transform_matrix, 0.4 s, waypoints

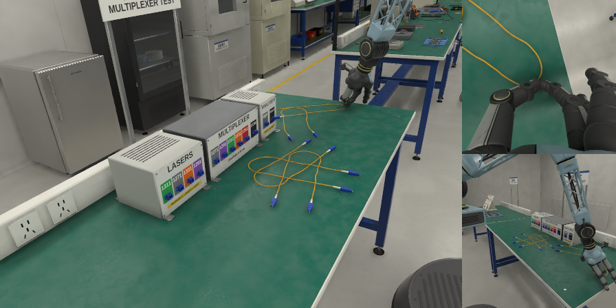R 534 -593 24, 29 -27 -92, -56 -83 6, 0, tips 0 -7 174, 30 96 176, 0 8 177, -30 94 176. Camera 516 1005 585, 31 -83 -46, -95 -32 -7
matrix: 0.778 -0.558 0.290 0.534 -0.494 -0.827 -0.268 -0.593 0.390 0.065 -0.919 0.024; gripper: 0.000; thumb: 0.000 -0.007 0.174; index: 0.030 0.096 0.176; middle: 0.000 0.008 0.177; ring: -0.030 0.094 0.176

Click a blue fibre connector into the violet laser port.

matrix: 0.779 -0.558 0.286 0.477 -0.496 -0.828 -0.263 -0.582 0.383 0.063 -0.921 0.022; thumb: 0.000 0.026 0.153; index: 0.030 0.094 0.177; middle: 0.000 -0.042 0.139; ring: -0.030 0.094 0.177
